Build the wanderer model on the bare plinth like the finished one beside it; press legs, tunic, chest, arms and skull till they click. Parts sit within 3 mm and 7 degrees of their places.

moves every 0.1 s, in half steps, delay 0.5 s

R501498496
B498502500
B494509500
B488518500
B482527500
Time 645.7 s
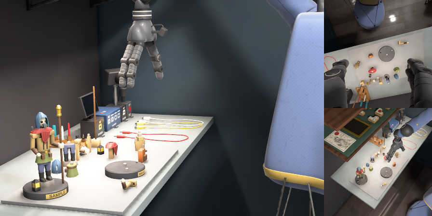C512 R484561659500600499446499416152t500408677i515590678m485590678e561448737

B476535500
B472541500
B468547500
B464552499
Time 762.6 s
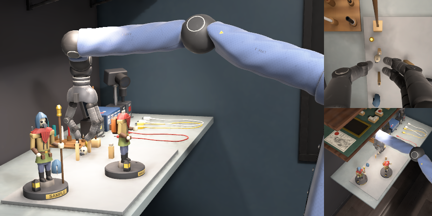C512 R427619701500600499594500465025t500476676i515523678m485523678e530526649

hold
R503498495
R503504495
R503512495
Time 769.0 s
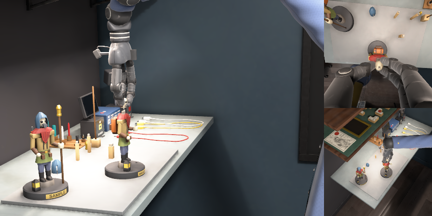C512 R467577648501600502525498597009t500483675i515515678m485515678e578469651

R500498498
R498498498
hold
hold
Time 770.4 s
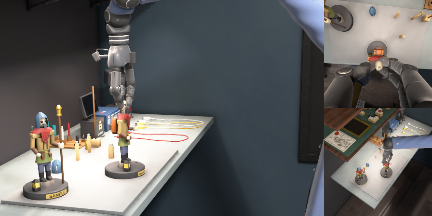C512 R467579648501600503525497597009t500483675i515515678m485515678e577469651

R500498498
hold
hold
hold
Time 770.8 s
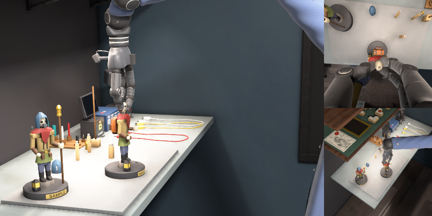C512 R467580648501600503525497597009t500483675i515515678m485515678e577470651

Rt500536479i500469484m500468484
R500498498
R500502498
R501506496
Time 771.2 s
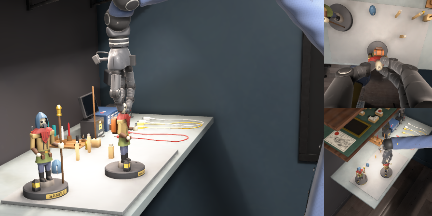C512 R467581648501600503525497597009t500483675i515515678m485515678e577471653

R501508496
R500512498
R500518498
R500524498
R500528498
R500532498
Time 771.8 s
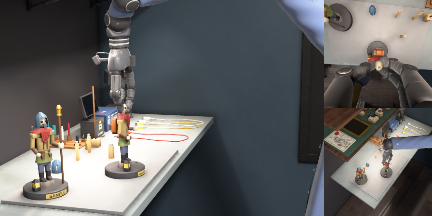C512 R467581648501600503525497597009t500483675i515514677m485515678e577472653

R500534498
hold
hold
R500522500
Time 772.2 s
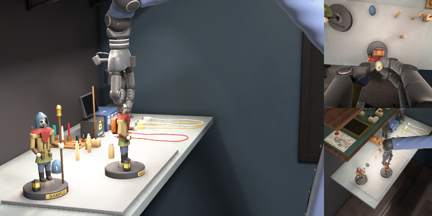C512 R467581648501600503525497597009t500483675i515514677m485515678e576472653

R500512498
R502506498
R502498498
R502494498
R500492498
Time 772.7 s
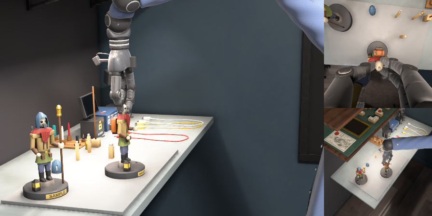C512 R467582648501600503525497597008t500483675i515514677m485515677e576472653

hold
hold
R500496498t500529485i500477489m500476489
Rt500510496i500492497m500492497
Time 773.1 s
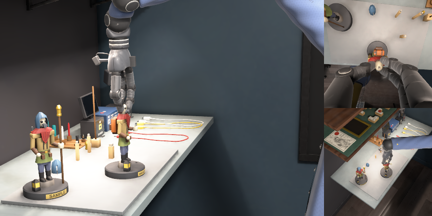C512 R467582648501600503525497597009t500483675i515514677m485515678e576472653

Rt500499500i500501500m500501500
Rt500498500i500502500m500502500
R500496498t500497500i500503500m500503500
R500492498t500497500i500504500m500504500
R499484496t500491500i500510500m500510500
R501474496m500510499
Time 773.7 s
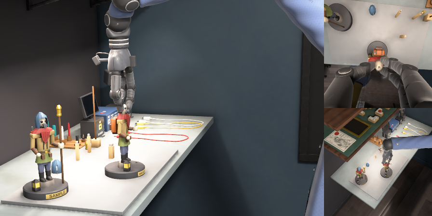C512 R467581648501600503525497597011t500482676i515515678m485516678e577472653

R501468496t500495501m500507500
R501468496m500502500
R499478496
hold
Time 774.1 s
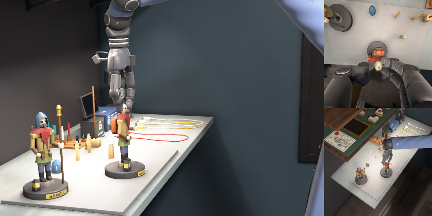C512 R466580649501600503525497597021t500477676i515520678m485521678e577471653

hold
hold
R501484494t500497500i500503500m500503500
R498470490
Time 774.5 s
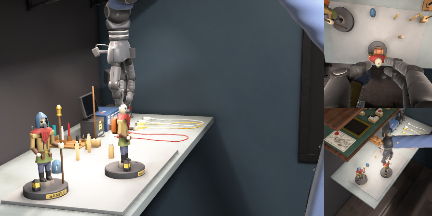C512 R467574648501600503525497597032t500472677i515526678m485527678e578469650

R491464479i500503500
R482472464
R470498450
R457528442500502500500
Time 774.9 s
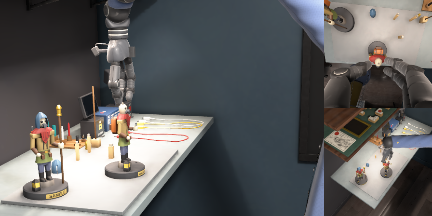C512 R466574649501600503525497597032t500472677i515527678m485527678e578469650

R444558452498502500500
R436576467498504500500
R434582490
R430580507498504502500
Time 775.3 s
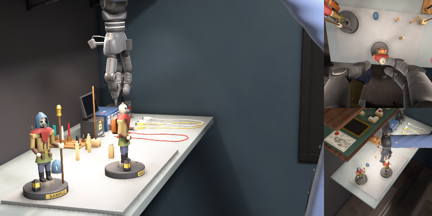C512 R463569642501600503525497597038t500469677i515530678m485530678e574467645

R427574525
R423568536498504502500
R420560543e424580490
R416554547501504504500e421588486
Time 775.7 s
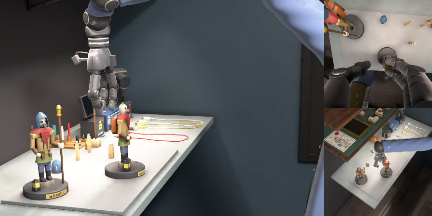C512 R451582635502600502527498596038t500469677i515530678m485530678e564473643

R415552550501504504500e417592474
R416552547500504502500
R425556538
R440560528503502504500
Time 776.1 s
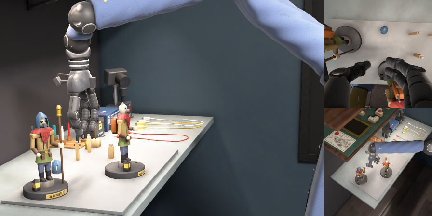C512 R433599642502600500529500596038t500469677i515530678m485530678e544491640

R464550518503502504500
R485534510
R496514503
hold
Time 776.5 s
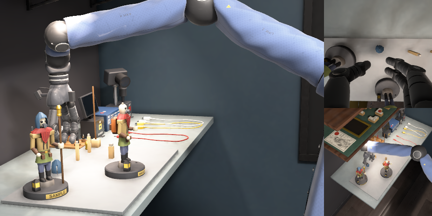C512 R415612651502600499532501595038t500469677i515530678m485530678e527509632

hold
hold
R501508496
R503520495
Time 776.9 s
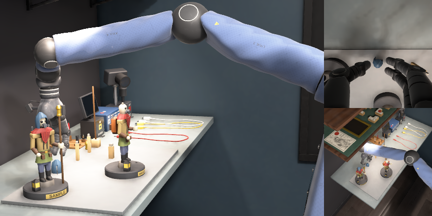C512 R410620654501600499532501595038t500469677i515530678m485530678e522517630

R504532497
R502534498
R501530496
R502520498
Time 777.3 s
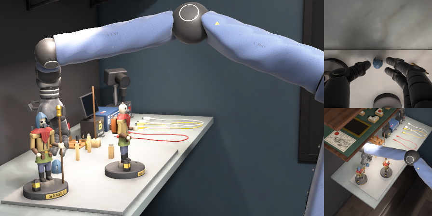C512 R410621654500600499532500595038t500469677i515530678m485530678e522518630

hold
R502500498
hold
hold
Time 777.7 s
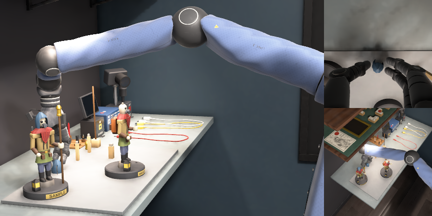C512 R410628654500600499533500595038t500469677i515530678m485530678e522521632

Rt500505500m500498501
hold
hold
Rm500497501
hold
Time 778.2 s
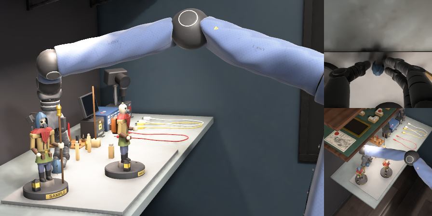C512 R410629654500600499532500595038t500469677i515530678m485530678e522522633

Rt500501499
Rt500502499
Rm500497501
Rt500503499
hold
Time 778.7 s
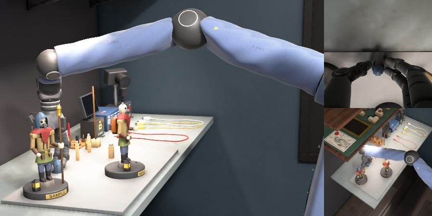C512 R410629654500600499532500595033t500473677i515530678m485528680e522522633

hold
Rt500502500
hold
R504498497
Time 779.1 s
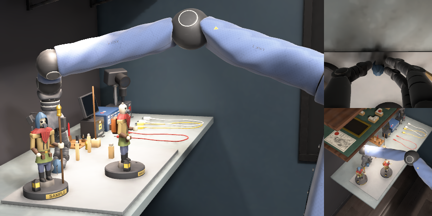C512 R410629654500600499532500595032t500474676i515530678m485528681e522522633

hold
hold
hold
R501486496500502500500
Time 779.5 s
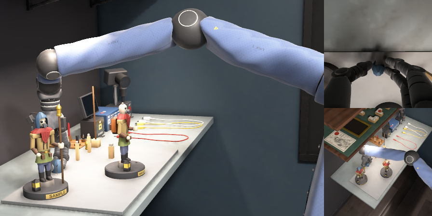C512 R410629654500600500532500595032t500475676i515530678m485528681e522522633

R503470495500506500500
R512450488500518500500
R521440479500530500500
R533440467500540500500
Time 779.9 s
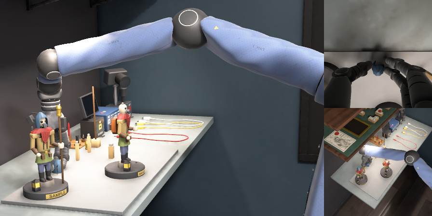C512 R410629654500600499532500595032t500474677i515530678m485527681e522521633

R544448457500548500500
R552452454500550500500
R555456453498550500500
R556460457498552498500e539470532
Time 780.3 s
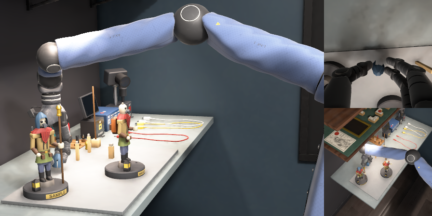C512 R412621652500600499544501590031t500475677i515530678m485528682e525516634

R557462461498554498500e538466524
R555458463498556498500e541460518
R558458471498556498500e542464520
R557456477498556498500e543458514
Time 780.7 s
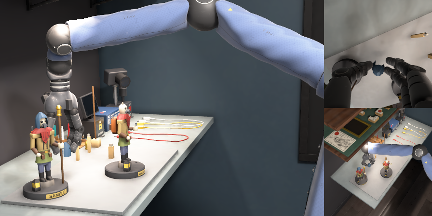C512 R423610643498600500573501568031t500475677i515530678m485528682e535507644

R554456482498558498500e541466516
R551454488498558498500e541468514
R549454492498558498500e540468512
R548450499498558498500e540470512
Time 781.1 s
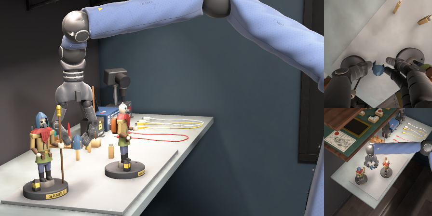C512 R433603637498600499592502538031t500475677i515530678m485528682e543500649

R547448503498560498500e541466506
R546446511498560498500e542470508
R545446513498558498500e541468504
R541448518498558498500e538468500
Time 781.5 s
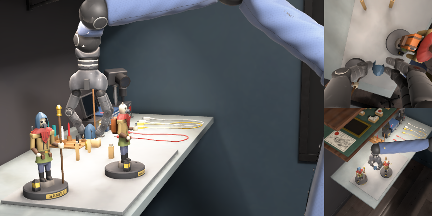C512 R446593634498600499600502491031t500475677i515530678m485528682e557489654

R538448520498560498500e535474503
R536450523498560498500e536470498
R535452527498560498500e535476501
R535454529500562498500e532478499
